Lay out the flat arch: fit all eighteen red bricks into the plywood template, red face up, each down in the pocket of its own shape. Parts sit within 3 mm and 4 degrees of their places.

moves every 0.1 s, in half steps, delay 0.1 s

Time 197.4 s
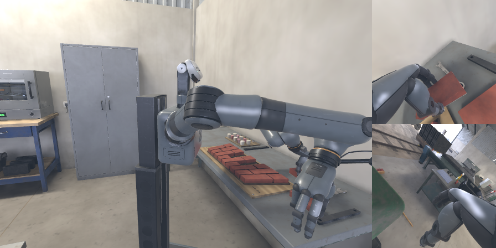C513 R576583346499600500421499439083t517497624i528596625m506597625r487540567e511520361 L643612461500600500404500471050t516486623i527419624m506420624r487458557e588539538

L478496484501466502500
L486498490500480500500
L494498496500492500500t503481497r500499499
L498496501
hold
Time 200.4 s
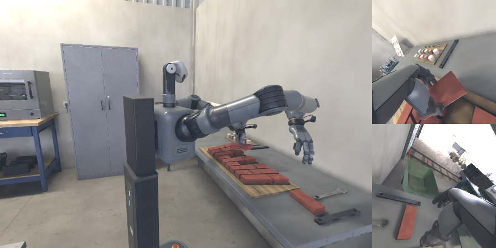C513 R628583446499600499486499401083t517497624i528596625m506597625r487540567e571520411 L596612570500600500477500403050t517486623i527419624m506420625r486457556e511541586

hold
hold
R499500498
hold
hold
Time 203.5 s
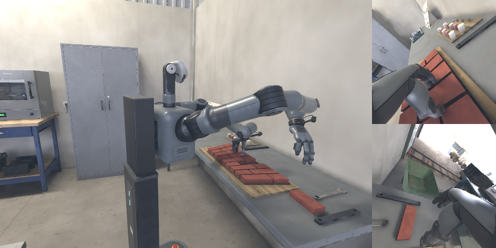C513 R628583446499600499486499401083t517497624i528596625m506597625r487540567e571520411 L589623556498600501535501406058t517490623i527416625m506416625r487458559e522547571

R499506498500508500500t500504500i500496500m500496500 L497484499t500503500i500497500m500497500r500501505
R502518495500522500500 L499458498r500501505e496470501
R505532490500538500500m500495500 L499432503501500497500e492440501
R506544485500552500500t500503500i500496500m500496500 L494418508e485418499
R504552482499560498500t500503500 L482416521500504500500e472416512
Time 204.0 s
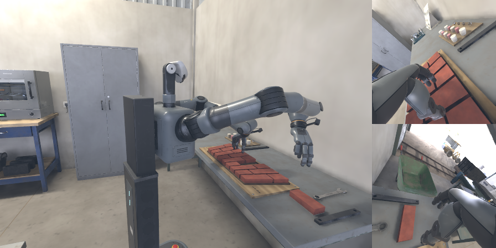C513 R629587445499600500470499405076t517501624i528593625m506593625r487540567e573522413 L589615557499600501535501406064t516493623i527413625m506413625r487460566e521540572

R506556481499564498500t500502500i500499500m500499500 L463422540498506501500e454432539
R507560483499566498500t500509500i500497500m500496499r500500498 L445434563498510501500e435446562
R506562485500566500500t500499500i500501500m500499500r500501500 L434448580500512500500e421456571
R505566484502564499500t500506500i500496500m500496500r500500499 L429462588501512502500e412466570
R506572481501562497500t499497499i500501499m500501500r500500501 L425466589501514502500e402472567
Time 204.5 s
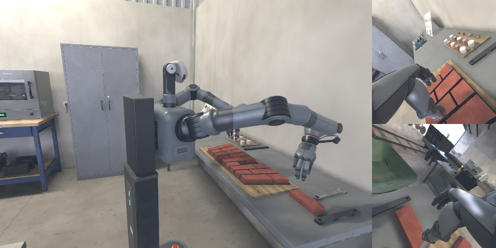C513 R631603440499600499421499439066t517507624i527589625m506588624r487540566e579531418 L578596569500600501528500404064t516494623i527413625m506413625r487460567e507522583

R506570485501552497500 L423470590500514500500e394478560
R502564489502536499500i500502500 L422470592500514500500
R500544494500518500500 L422470592501514502500
R498518501499506498500 L422470592501514502500
L422470592500514500500
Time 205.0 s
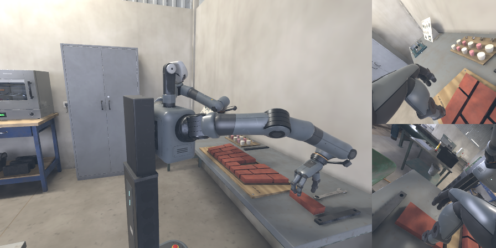C513 R632620437499600500403499476069t516504623i528590625m506589624r487540567e582542419 L558587594500600500515500401064t516494623i527413625m506413625r487460567e477518599

L422470592500514500500
R499500498 L423470590500514500500
L425470589500514500500
L431474583502512499500
L442478571502510499500
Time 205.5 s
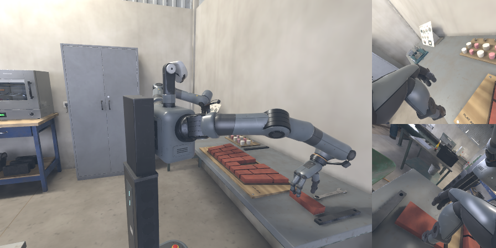C513 R632620437500600500403500477069t516504623i527590625m506589624r487540567e582542419 L536579619501600500501500400064t516494623i527413625m506413625r487460567e445523603

L455482555501508502500
L470488536501506502500
R502500499 L484492520
hold
hold
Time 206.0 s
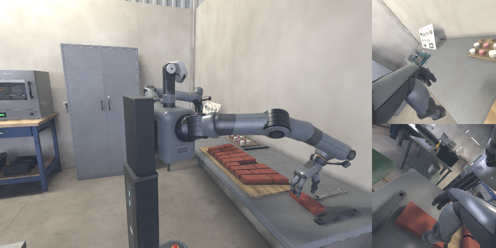C513 R632620437500600500403500477069t516504623i527590625m506589624r487540567e582542419 L525575633500600500494500400064t516494623i527413625m506413625r487460567e431527601

hold
hold
hold
L501500497
hold
hold
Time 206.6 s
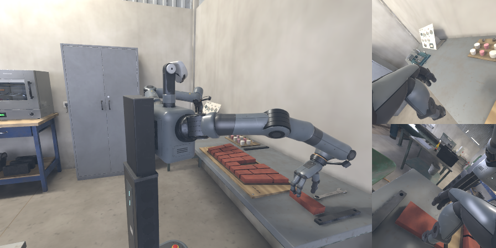C513 R632620437500600500403500476069t516504623i527590625m506589624r487540567e582542419 L526574632500600500494500400064t516494623i527413625m506413625r487460567e431527601

hold
R510514499t500504500m500499500
R518528498503498501500t501508500i500497500m500497500r500500499
R515534499t500504500i500496500m500495500r500500501
R506530500i500496500m500496500r500500501
R500516500t500505500i500498500r500501500
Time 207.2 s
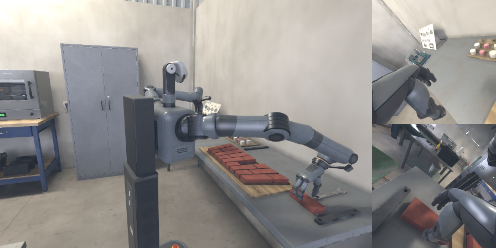C513 R635625437499600501403500476061t517509623i527587625m506587624r487540566e583546422 L526575632500600500494500400064t516494623i527413625m506413625r487460567e431527601

R497504499t500500501i500498500r500500499
Rt500499500r500500499
Rr500499500
Rt500502500i500498500m500497500
R500498500t500505500i499492500m500492500
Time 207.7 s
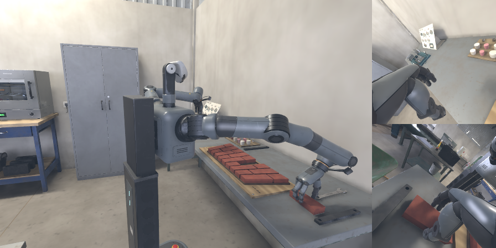C513 R635627437500600501403500476059t517509623i527585625m506585624r487540566e583547422 L526574632500600500494500400064t516494623i527413625m506413625r487460567e431527601

R500496500i500495500m500495500
Rt500505500i500501500m500500501
Ri500499500m500499500
Rt501511499i500495499m500495499r500501498
Rt501517498i499490499m500491498r500500497
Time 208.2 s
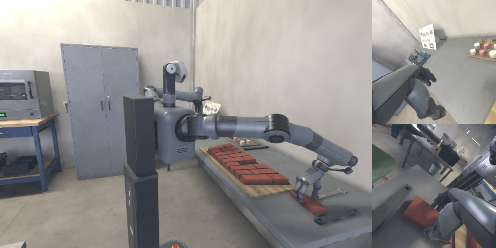C513 R635627437500600501403500476054t517512624i527582625m506582625r487540567e583547422 L526574632500600500494500400064t516494623i527413625m506413625r487460567e431527601

Rt501518498m500490498
Rt501519497i499490499m500489497r500500497
Rm500490498r500500497
hold
Rr500500497
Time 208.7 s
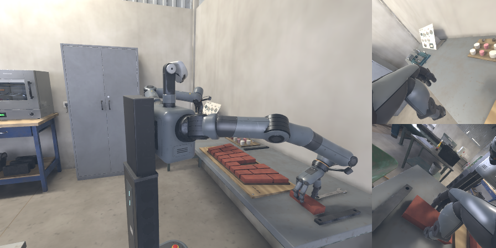C513 R635627437500600501403500476050t517513624i527581625m506580625r487540562e583547422 L526574632500600500494500400064t516494623i527413625m506413625r487460567e431527601

hold
hold
R498466501r500501498
R496438508498496501500
R486428534499482498500
R472436567499466498500t502519497r500501498 L496500501
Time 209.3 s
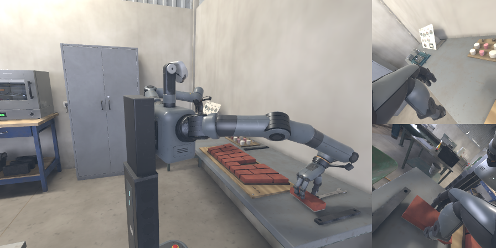C513 R635621437500600500403500474050t516514624i527581625m506580625r487541558e583544421 L526575632500600500494500400064t516494623i527413625m506413625r487460567e431527601

R463456595500454500500
R455476610501446502500e505466539
R453490615500442500500
R452496618500440500500
R451498616501440502500
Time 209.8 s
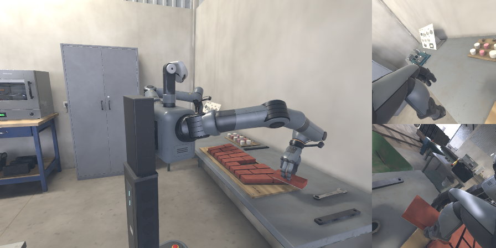C513 R625612462501600500423501436050t517514624i527581625m506580625r487542556e583534428 L526575633500600500494500400064t516494623i527413625m506413625r487460567e431526601

R452496618501442502500
R452496618500442500500e502488580
R450498619502440499500e497488585
R449496617503440501500e493492585
R450496614503442501500e489496586
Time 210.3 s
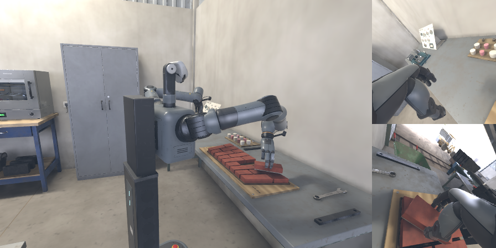C513 R612612494500600500470500405050t517514624i527581625m506580625r487542556e584531448 L526575633500600500494500400064t516494623i527413625m506413625r487460567e431527601

R454502607502446499500e484498584
R459506596502452499500
R467514577500462500500
R476520553500472500500
R489514525502486499500
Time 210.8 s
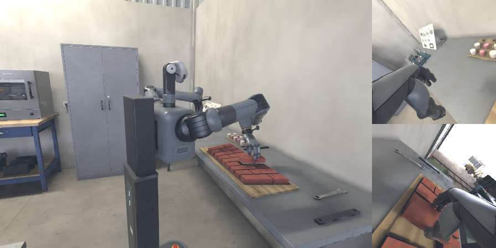C513 R600614522500600499517499401050t517514624i527581625m506580625r487542556e580532470 L526575633500600500494500400064t516494623i527413625m506413625r487460567e431527601

R496504508503496501500
hold
R499496498
hold
hold
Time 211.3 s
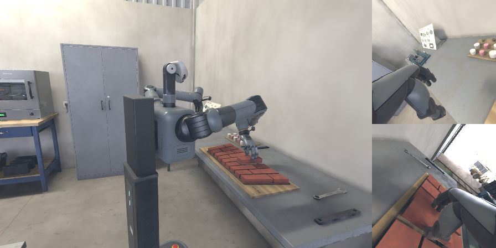C513 R599616525500600500524500403050t517514624i527581625m506580625r487542556e579533473 L526575632500600500494500400064t516494623i527413625m506413625r487460567e431527601

R504504501499498498500
R510512503497498497500
R505518502
R501522502t501514498i500493499m500492498r500501500
R500516500t500505500i500497500m500497500
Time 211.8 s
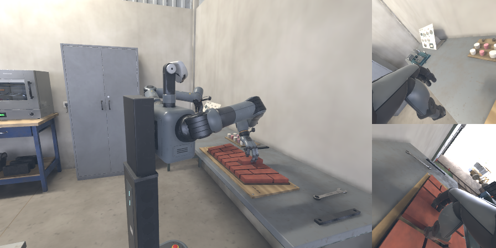C513 R600619526501600498525498403050t517514624i527581625m506580625r487542556e579535474 L526575633500600500494500400064t516494623i527413625m506413625r487460567e431527601

R499508498t500499500i500501500m500501500r500499500
R497502499t500499500i500502500r500499500
Rt500498500i500502500m500502500
Rt500497500i500503500m500503500
R500502500t500496500m500504500
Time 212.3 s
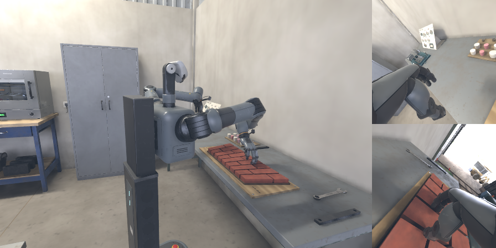C513 R600621526501600499524499403053t517513624i527582625m506581625r487542556e579537475 L525574632500600500494500400064t516494623i527413625m506413625r487460567e431527601

Rt500495500
R500498500t500494500
R500474500t500488500i501506500m500506500r500499504
R501444497t500485500i501512500m500511500r500499505
R504422482t500486500i501512501m500515500r500499505
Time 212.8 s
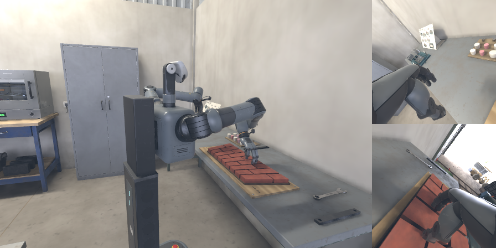C513 R600619526501600499525498403063t517506624i527585625m506586625r487541557e579535474 L526575633500600500494500400064t516494623i527413625m506413625r487460567e431527601

R508414461t500492500i501510500r500499506
R513420439r500500505
R516428418500500500500r500500504
R520438402e498450401
R520442392r500500501e492456395
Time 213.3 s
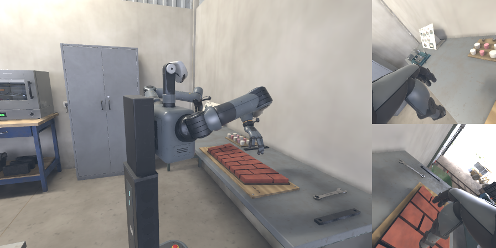C513 R603598513501600500525499403091t517493624i528599625m506600625r487540565e580522459 L525575633500600500494500400064t516494623i527413625m506413625r487460567e431527601

R519444390e484466391
R519448390
R520452398
R518456409
R514468430
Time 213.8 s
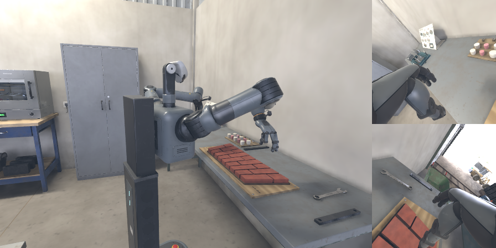C513 R607584484501600500525500403091t517493624i528600625m506601625r487540566e575514429 L526574632500600500494500400064t516494623i527413625m506413625r487460567e431527601

R509478452
R505488477
hold
R500500500
hold
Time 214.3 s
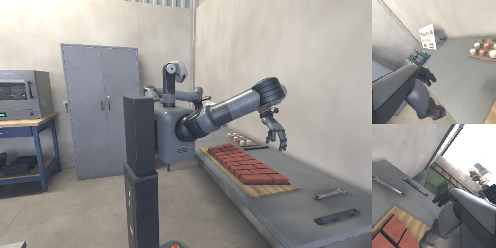C513 R609578473500600500525500403091t517493624i528600625m506601625r487540566e571514419 L526574632500600500494500400064t516494623i527413625m506413625r487460567e431527601

hold
hold
hold
R502500499
hold
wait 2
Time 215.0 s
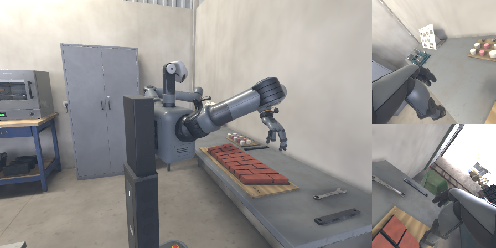C513 R609578473501600499525499403091t517493624i528600625m506601625r487540566e571514419 L526575633500600500494500400064t516494623i527413625m506413625r487460567e431527601

hold
hold
hold
hold
hold
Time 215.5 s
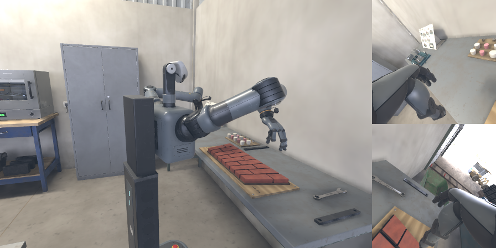C513 R609578473501600499525499403091t517493624i528600625m506601625r487540566e572514419 L526575633500600500494500400064t516494623i527413625m506413625r487460567e431527601

hold
hold
hold
hold
hold
